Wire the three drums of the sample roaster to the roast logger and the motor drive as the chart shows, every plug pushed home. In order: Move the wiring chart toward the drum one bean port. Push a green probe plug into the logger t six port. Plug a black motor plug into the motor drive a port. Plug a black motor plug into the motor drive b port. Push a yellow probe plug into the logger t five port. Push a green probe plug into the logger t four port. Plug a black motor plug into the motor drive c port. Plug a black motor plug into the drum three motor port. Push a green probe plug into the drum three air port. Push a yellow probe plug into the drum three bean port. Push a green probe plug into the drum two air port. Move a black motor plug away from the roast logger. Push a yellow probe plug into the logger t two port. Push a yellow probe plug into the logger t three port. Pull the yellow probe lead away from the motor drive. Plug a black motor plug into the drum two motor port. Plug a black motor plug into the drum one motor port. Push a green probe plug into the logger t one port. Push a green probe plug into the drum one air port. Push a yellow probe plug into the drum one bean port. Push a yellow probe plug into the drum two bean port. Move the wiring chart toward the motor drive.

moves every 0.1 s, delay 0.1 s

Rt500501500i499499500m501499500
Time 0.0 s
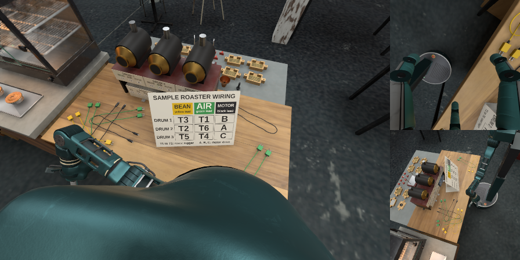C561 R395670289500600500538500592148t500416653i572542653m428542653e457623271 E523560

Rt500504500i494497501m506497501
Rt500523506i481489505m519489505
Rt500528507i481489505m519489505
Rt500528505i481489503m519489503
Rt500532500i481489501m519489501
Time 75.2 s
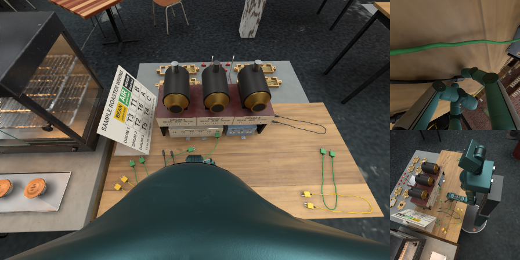C561 R525709305564574520571433522034t500529607i520512652m480512653e500644232 E497560

hold
Ri489494498m512493497
Ri484491492m516491492
Ri484491491m516491491
Ri484491490m516491490
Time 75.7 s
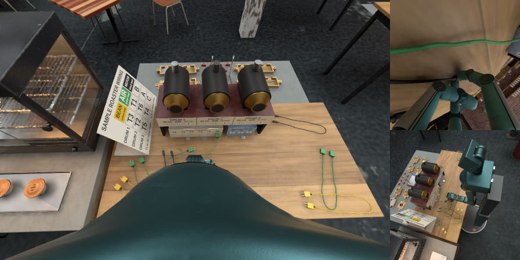C561 R525709304564574520571433522021t500529607i512507649m489506649e500644232 E497560

Ri485491490m515491490
hold
Rt500500498m515491489
Rt500500497
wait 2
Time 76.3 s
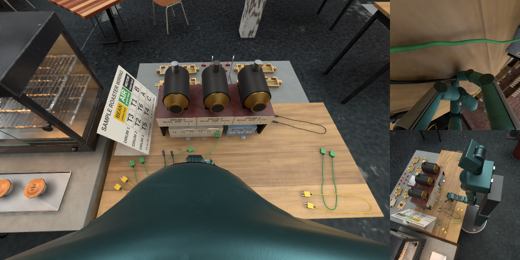C561 R525709304564574520571433522020t500529604i512507649m489506649e500644232 E497560

hold
R500493500
R501486502500498500500
R507478508500492499500
R513474515500484499500
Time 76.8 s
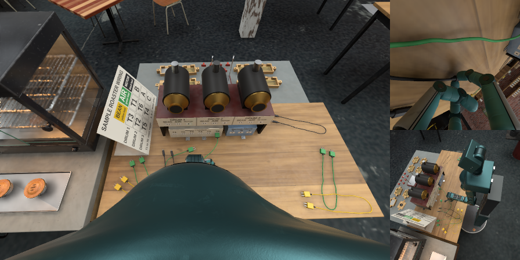C561 R526703306563574523570433525020t500529604i512507649m489506649e500644231 E497560

R520476521500477499500
R524482523500472499500
R526489524500469499500
R526494524500468499500
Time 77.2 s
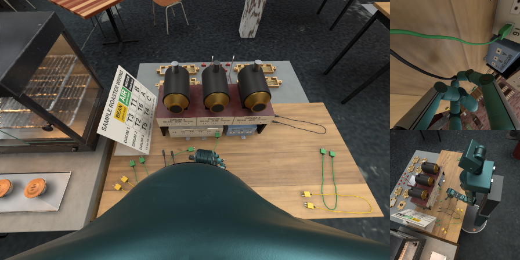C561 R533696314553574542558433546020t500529604i512507649m489506649e498644235 E497560

R527498523500468499500
R527499523500468500500
R526500524500468500500
R526501525500469500500
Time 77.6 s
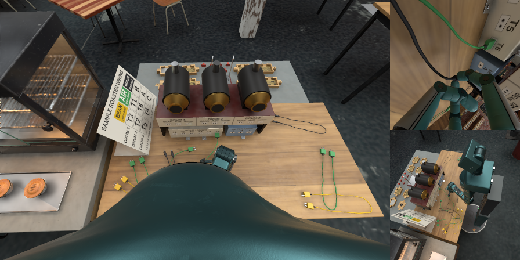C561 R544695325528574562531432567020t500529604i512507649m489506649e502644245 E497560

R524504525500472499500
R520506523499476499500
R513508519499482499500
R508508516499489500500
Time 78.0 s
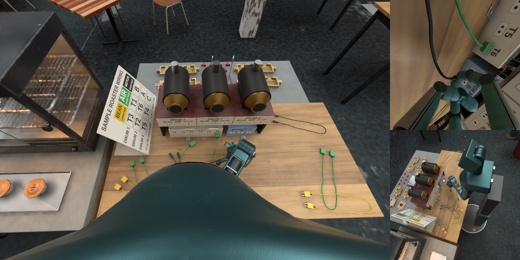C561 R553697336501574567502433574020t500529604i512507649m489506649e512642257 E497560

R504507513500495500500
R501504512500498500500
R500501509
R500500506
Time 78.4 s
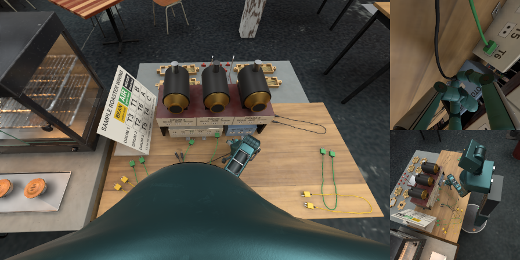C561 R554699340498574567498433574020t500529604i512507649m489506649e516640262 E497560

R500500503
hold
hold
hold
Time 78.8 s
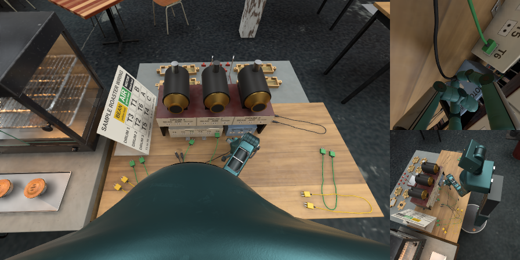C561 R554699342498574567498433574020t500529604i512507649m489506649e516640263 E497560

R500499505
R500499510499499500500
R500499512
R500500510
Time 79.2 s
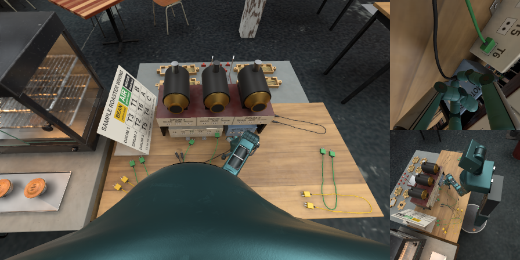C561 R554699345497575566498433575020t500529604i512507649m489506649e517639266 E497560

R500500508
R500500505
R500499503
R500500503
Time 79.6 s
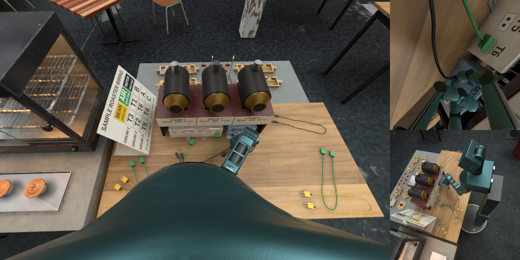C561 R554699347497575566497433575020t500529604i512507649m489506649e518638268 E497560

R500500504
R500500505
R500500504t500500502
R500500503t500499500
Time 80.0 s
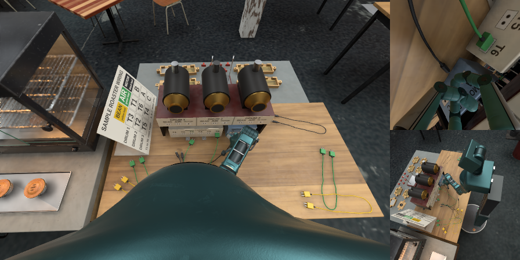C561 R554699349497575566498434575012t500529604i506504646m495503645e518638269 E497560

hold
Rt500500499
Ri495497500m505497499
Ri514508506m485509507
Rt500500501i514508506
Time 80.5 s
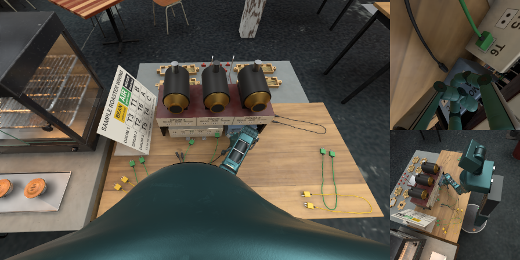C561 R554699349497575566497434575015t500529604i508505649m493504648e519638270 E497560

Rt500500502
hold
Rt500500502
hold
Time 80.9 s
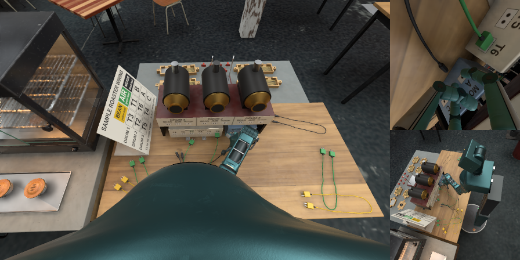C561 R554699349497575566497434575034t500529607i520512653m480511652e519638270 E497560

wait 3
R500497499500502500500
R499494498500504500500
R498494496500508500500
R497497494500512500500
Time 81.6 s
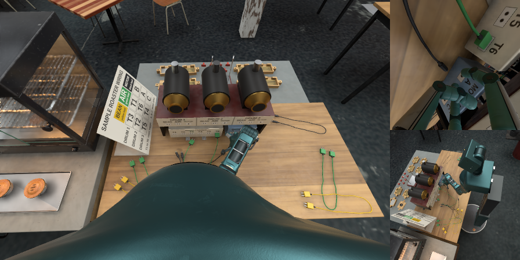C561 R554697349500575567501433575034t500529607i520512653m480512652e517638268 E497560

R497499494500515500500
R497499494501517500500
R497500495501518500500
R497501497500517500500
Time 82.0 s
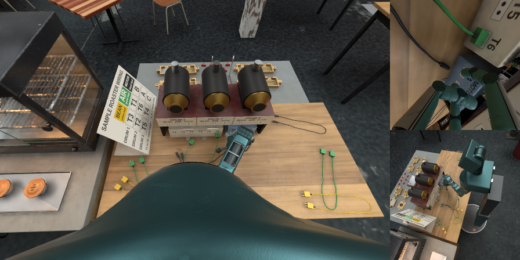C561 R553697346515574565517433572034t500529607i520512653m480512652e513640264 E497560

R498500498500516500500
R498500499500514500500
R498500499500510500500
R498500499500507500500
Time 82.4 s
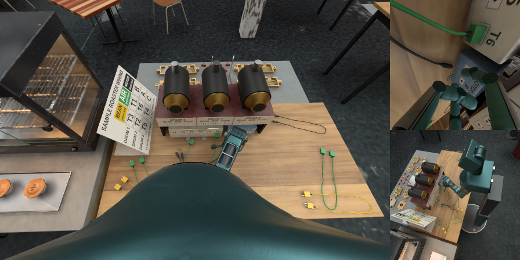C561 R553697345530574560533433566034t500529607i520512653m480512652e511641264 E497560

R499500499500505500500
R499500500500503500500
hold
R500500500
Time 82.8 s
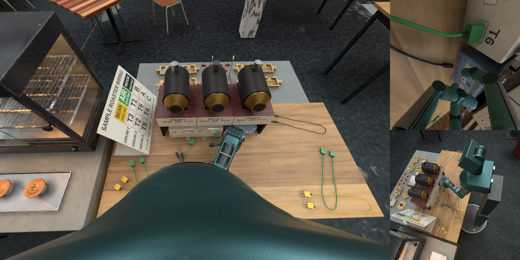C561 R552697345533574558537433565034t500529607i520512653m480512652e511641264 E497560

hold
hold
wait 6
R500504500
R500509500500501500500
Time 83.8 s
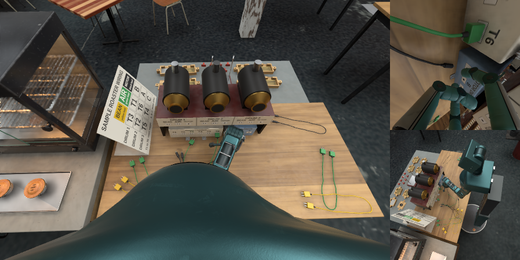C561 R552697345533574558537433565034t500529607i520512653m480512652e511641264 E497560

R500514500
R500516501500501500500
R501517501
R501515500
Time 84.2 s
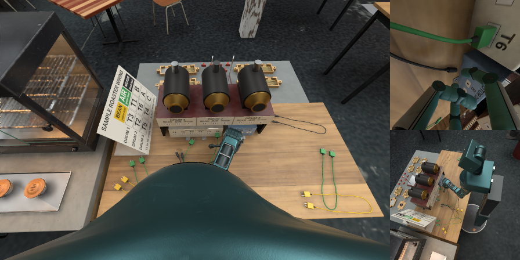C561 R553704345534574558538433564034t500529607i520512653m480512652e511641264 E497560

R500513499
R500509500
R500506500
R500503500
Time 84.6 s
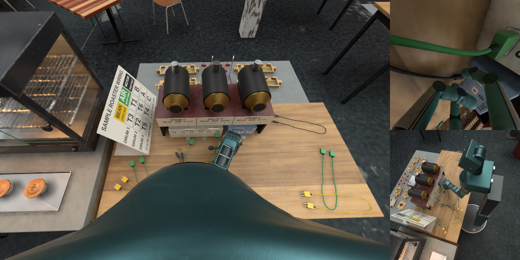C561 R553708345534574558538433564034t500529607i520512653m480512652e511640265 E497560

R500502500
hold
hold
hold
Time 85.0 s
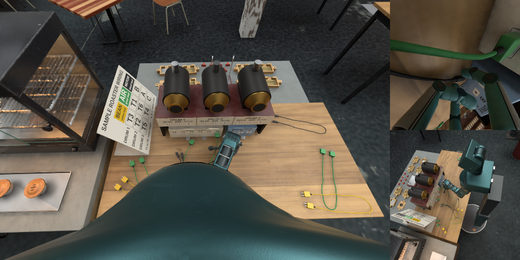C561 R553709345534574558538433564034t500529607i520512653m480512652e512640265 E497560

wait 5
Ri491495500m509495500
Ri484491491m516491491
Ri484491491m516491491
Ri484491490m516491490
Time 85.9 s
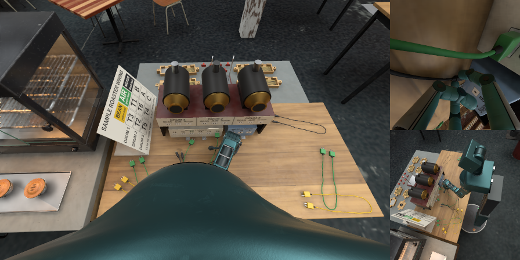C561 R553709345534574558538433564021t500529607i512507649m489506649e512640265 E497560

Ri485491490m515491490
hold
Rm515491489
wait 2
R500495499500498500500
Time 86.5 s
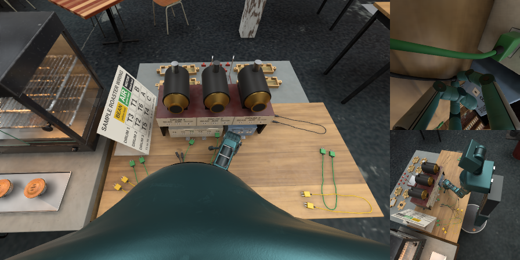C561 R553709345534574558538433564020t500529607i512507649m489506648e512640265 E497560

R500490498500494500500
R502488496500488500500
R503488494500482500500
R504488492500478500500
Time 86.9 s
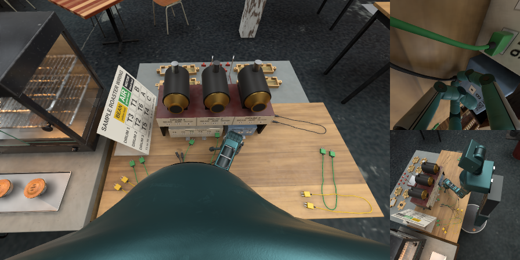C561 R553705344526574561529433568020t500529607i512507649m489506648e512641263 E497560

R504488492500477500500
R504490493500479500500
R503492495500482500500
R502496497500487500500
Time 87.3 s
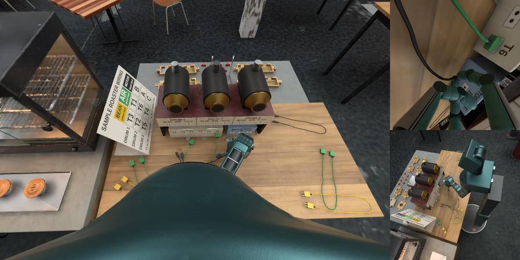C561 R554700341506574567507433574020t500529607i512507649m489506648e514641262 E497560

R502498500500491499500
R502500502500495499500
R501500503
hold
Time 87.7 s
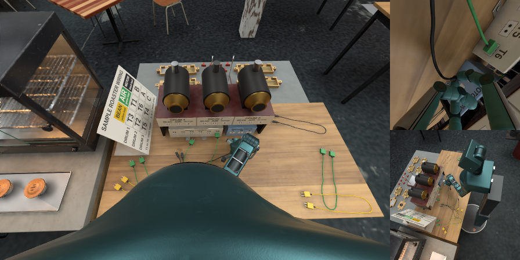C561 R554700341498574567498433574020t500529607i512507649m489506648e516640263 E497560

hold
hold
hold
hold
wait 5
